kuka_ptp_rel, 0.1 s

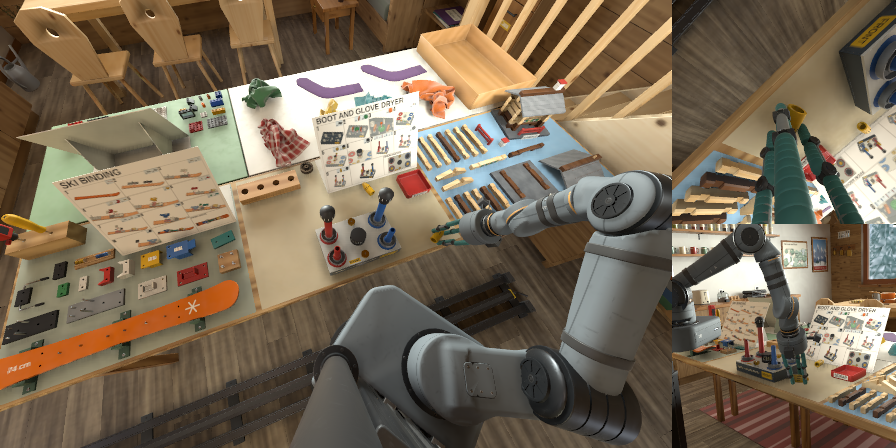R joints 59 -79 50 114 68 22 66, 476 88 59, 5 35 -93, -86 50 14, 38. Torso joints 815. Base. Camera -10 205 828, 35 25 -90, 58 -81 0

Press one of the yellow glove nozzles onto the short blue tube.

PTP_REL {A1 3.58, A2 -2.63, A3 0.26, A4 -1.36, A5 -0.54, A6 4.39, A7 -7.22}
GRIP(19.8)
